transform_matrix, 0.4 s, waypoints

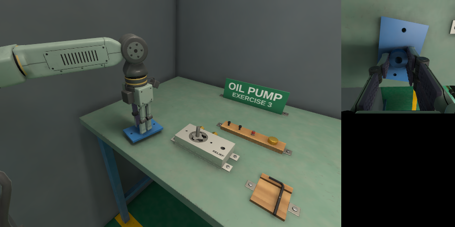R 675 -20 42, 0 0 -100, -56 -83 0, 29. Camera 221 -183 373, 85 12 -52, 13 -99 -1
matrix: 0.826 -0.564 0.001 0.675 -0.564 -0.826 -0.002 -0.020 0.002 0.001 -1.000 0.042; gripper: 0.029

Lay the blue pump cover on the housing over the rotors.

matrix: 0.602 -0.799 0.001 0.670 -0.799 -0.602 0.000 -0.049 0.001 -0.001 -1.000 0.098; gripper: 0.019
